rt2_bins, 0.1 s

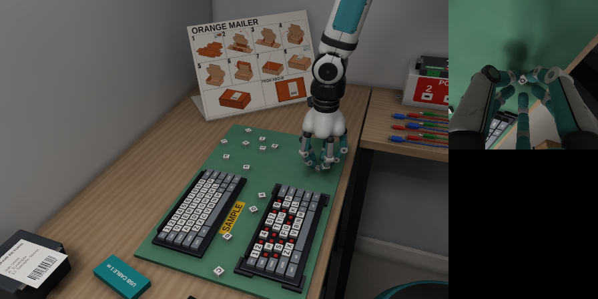R 479 92 41, -1 1 -100, -95 30 1, 27, tips 0 -22 147, 21 -6 147, 13 18 147, -13 17 147, -21 -7 147. Camera 269 909 625, 43 -71 -55, -87 -49 -4

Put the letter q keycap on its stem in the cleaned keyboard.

0 128 128 127 128 128 128 210 128 128 128 128 128 128 128 128 128 128 128 128 128 128 128
